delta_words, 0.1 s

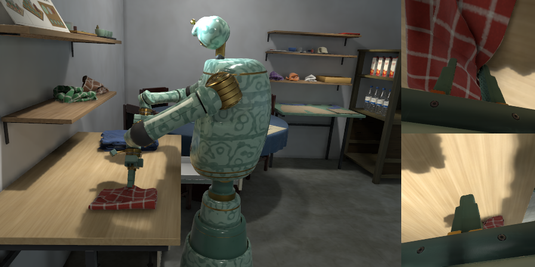R -275 452 1530, -1 94 -35, 100 2 2, 0. L -269 562 1193, 2 89 -46, -4 46 89, 36. Base. Camera 1397, 1 26 97, 100 -5 0

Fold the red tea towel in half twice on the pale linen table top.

R right 0 L up 3 away 4 tipaway 1 B500500500
